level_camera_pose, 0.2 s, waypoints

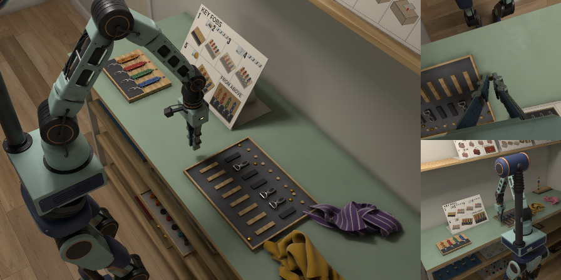R -58 1288 1222, 0 100 0, -55 0 83, 12. Base. Camera 2211, 0 72 69, 100 0 0
R486822555500600500445500583012 B500500500

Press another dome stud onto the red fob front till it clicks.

R480822568499600500445500583007
